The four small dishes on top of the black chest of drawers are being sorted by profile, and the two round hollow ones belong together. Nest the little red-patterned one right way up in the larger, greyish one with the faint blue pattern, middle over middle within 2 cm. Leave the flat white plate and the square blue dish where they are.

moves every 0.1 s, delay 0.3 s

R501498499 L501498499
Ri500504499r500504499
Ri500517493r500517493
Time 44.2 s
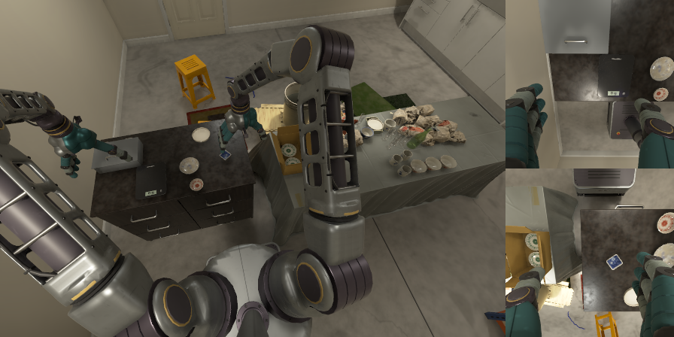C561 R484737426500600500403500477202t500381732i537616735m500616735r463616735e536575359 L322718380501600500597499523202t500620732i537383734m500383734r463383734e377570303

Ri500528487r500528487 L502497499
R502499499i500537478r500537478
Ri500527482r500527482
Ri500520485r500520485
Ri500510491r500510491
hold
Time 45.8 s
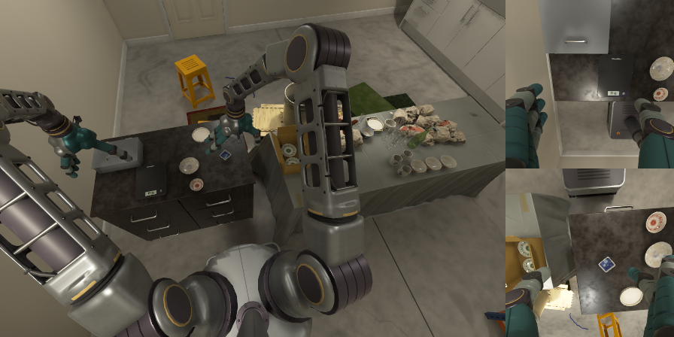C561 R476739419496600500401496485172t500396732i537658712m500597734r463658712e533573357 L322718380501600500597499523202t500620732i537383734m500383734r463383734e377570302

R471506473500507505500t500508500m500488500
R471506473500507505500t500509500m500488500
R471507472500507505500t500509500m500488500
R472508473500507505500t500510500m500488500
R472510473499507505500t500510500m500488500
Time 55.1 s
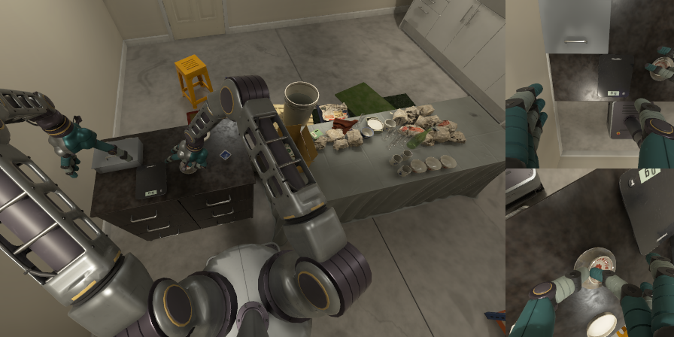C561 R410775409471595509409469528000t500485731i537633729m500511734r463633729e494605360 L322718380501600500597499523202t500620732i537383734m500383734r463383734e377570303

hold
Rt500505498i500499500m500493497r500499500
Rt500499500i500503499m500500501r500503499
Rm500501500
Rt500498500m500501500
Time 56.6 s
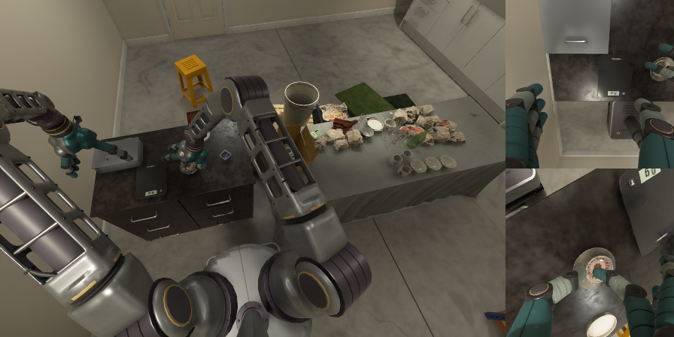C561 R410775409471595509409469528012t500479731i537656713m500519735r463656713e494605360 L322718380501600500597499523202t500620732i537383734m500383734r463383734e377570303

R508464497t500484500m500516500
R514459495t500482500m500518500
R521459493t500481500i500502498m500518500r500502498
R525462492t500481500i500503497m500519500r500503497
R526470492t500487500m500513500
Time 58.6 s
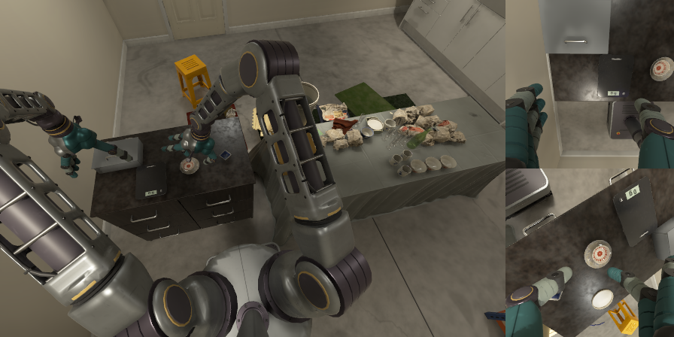C561 R423748405471595509409469528080t500445732i537661709m500553735r463661709e508579355 L322718380501600500597499523202t500620732i537383734m500383734r463383734e377570303

hold
hold
hold
hold
hold
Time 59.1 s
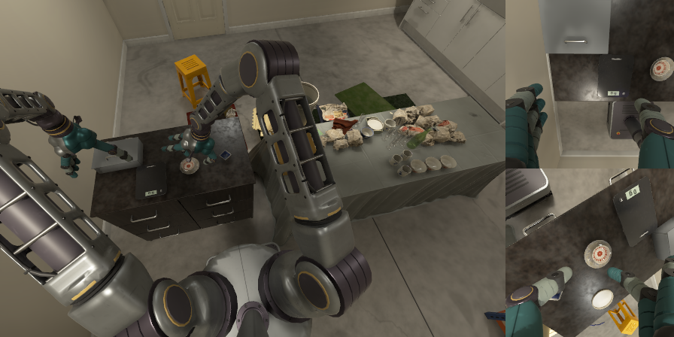C561 R423748405471595509409469528080t500445732i537661709m500553735r463661709e508579355 L322718380501600500597499523202t500620732i537383734m500383734r463383734e377570303

done
